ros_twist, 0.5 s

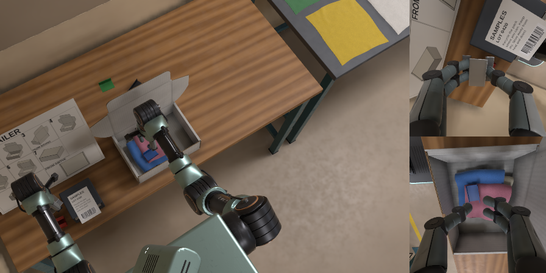R 562 -192 932, 0 7 -100, 100 0 0, 17, tips 0 -18 145, 12 17 147, -12 16 147. L 547 200 932, 2 -6 -100, -94 -34 0, 23, tips 0 20 145, 12 -20 146, -12 -20 146. Base. Camera 0 40 2476, 28 -25 -93, -55 -83 6

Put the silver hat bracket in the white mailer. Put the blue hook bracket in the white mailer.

right_twist: {linear: {x: -0.001, y: 0.005, z: 0.001}, angular: {x: -0.01, y: 0.00, z: 0.00}}
right_gripper: {position: 0.017}
right_thumb: {thumb_x: 0.000, thumb_y: 0.000, thumb_z: 0.000}
right_index: {index_x: 0.000, index_y: 0.000, index_z: 0.000}
right_middle: {middle_x: 0.000, middle_y: 0.000, middle_z: 0.000}
left_twist: {linear: {x: 0.000, y: 0.005, z: -0.001}, angular: {x: -0.01, y: 0.00, z: 0.00}}
left_gripper: {position: 0.008}
left_thumb: {thumb_x: 0.000, thumb_y: 0.000, thumb_z: 0.000}
left_index: {index_x: 0.000, index_y: 0.000, index_z: 0.000}
left_middle: {middle_x: 0.000, middle_y: 0.000, middle_z: 0.000}
cmd_vel: {linear: {x: 0.004, y: -0.053}, angular: {z: -0.073}}
